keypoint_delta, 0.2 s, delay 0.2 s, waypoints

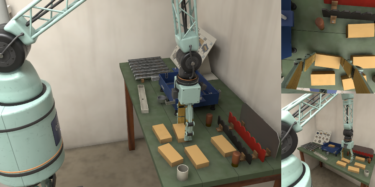R 176 761 1027, 0 100 0, 14 0 -99, 109. Base. Camera 795, -1 49 87, 100 3 0

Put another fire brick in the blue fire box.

R500453506501500490499500508 B500499500
